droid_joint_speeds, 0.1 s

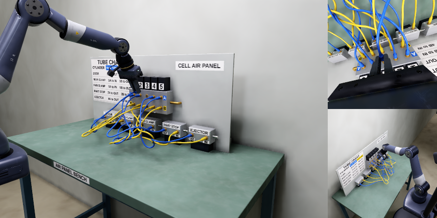R joints 16 36 68 10 51 -21, 651 -139 254, 45 1 -90, -1 100 1, 11. Torso joints 548. Base. Camera -160 -943 390, 77 61 -20, 62 -79 -1

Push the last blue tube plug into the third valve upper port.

[-0.01, 0.22, -0.12, 0.01, -0.10, -0.01, 1.00, 0.000, 0.000, 0.000, 0.00]
